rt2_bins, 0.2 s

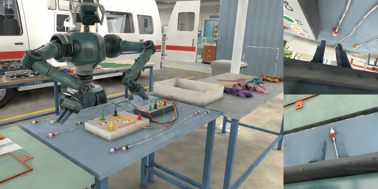R 384 -439 69, -1 -74 -67, -100 2 -1, 25. L 390 215 70, 8 75 -65, -100 5 -7, 27. Base. Camera 1469 -1053 523, -64 73 -25, 75 66 2

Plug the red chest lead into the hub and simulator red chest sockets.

0 126 125 119 115 129 131 198 125 130 118 140 137 118 193 128 128 128
